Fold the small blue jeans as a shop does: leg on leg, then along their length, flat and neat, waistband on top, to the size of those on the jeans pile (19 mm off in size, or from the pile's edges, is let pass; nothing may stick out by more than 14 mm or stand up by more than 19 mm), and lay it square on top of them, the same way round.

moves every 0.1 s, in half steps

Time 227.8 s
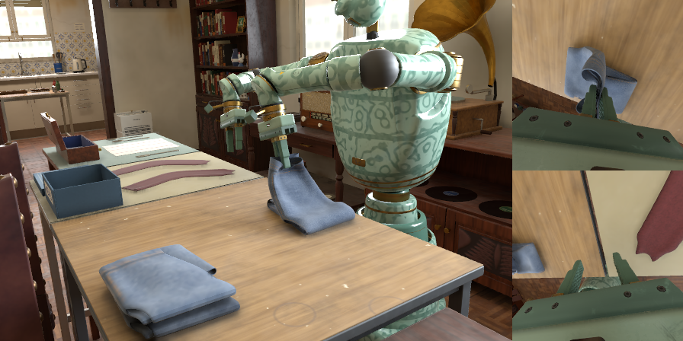C516 R477585623501594465450531581055e497534712 L513579536517595473450532581007e565516512

L490522519479502488500
L490526519477500485500
L490528519477500485500
L490530517477500487500
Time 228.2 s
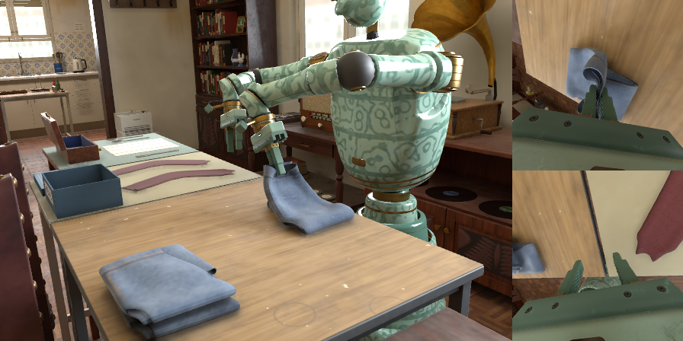C516 R477586623501594465450531581055e497534712 L511585540526587458455550574007e556518525

L492528515477500487500
L492528513479500488500
L493528511481500490500
L495528511481502490500
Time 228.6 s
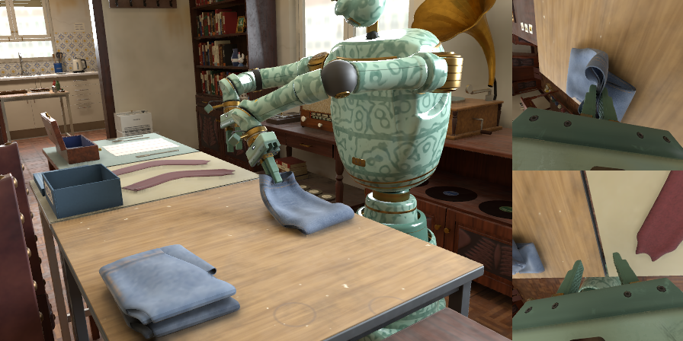C516 R477586623501594465450531581055e497534712 L509592543534576445460565565007e549524539

L495526509483502490500
L497524508485500492500
L497522506487500492500
L498518504489502495500
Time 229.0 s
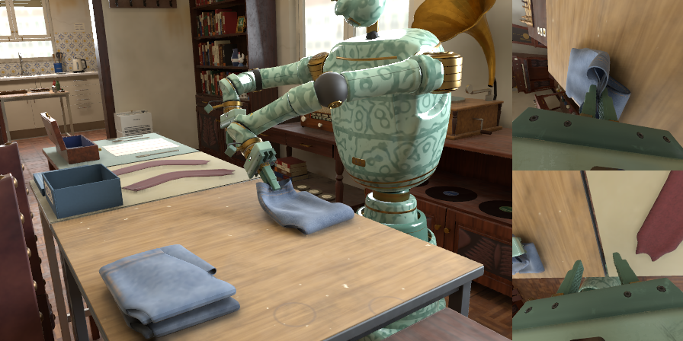C516 R477585623501594465450531581055e497534712 L508597545539567437465575557007e547532551

L500510502
L502502500498500500500
hold
hold
L500502502
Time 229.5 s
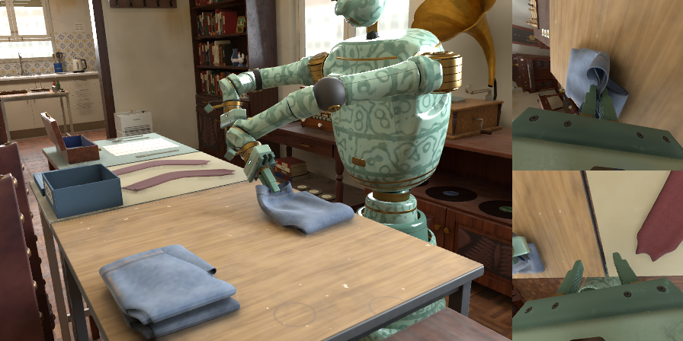C516 R477585623501594465450531581055e497534712 L508599545540564435466577555007e546534553

L500504502e502516500
L500506502e502518498
L500506500e502514500
L502506500
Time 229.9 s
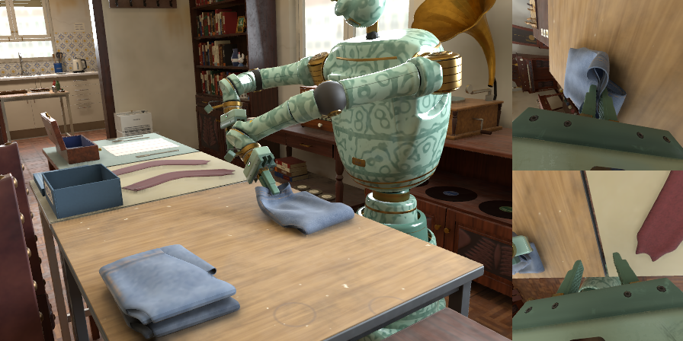C516 R477586623501594465450531581055e497534712 L507600546540565435466576555007e547537553

L502506500
hold
hold
hold
hold
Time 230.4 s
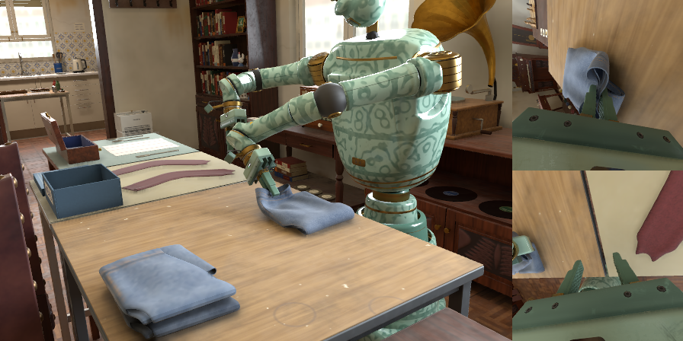C516 R477586623501594465450531581055e497534712 L508601546540564435466576555007e547538554

L502496498500500500505
L502494496
L502494496500500500509
L504496496
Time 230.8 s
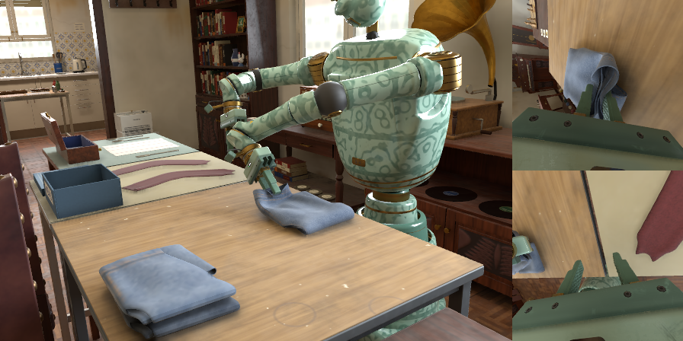C516 R477586623501594465450531581055e497534712 L508600545540565435466576555019e547537553

L504496496500500500507
L502494496
L500494500
L497496508504500502500
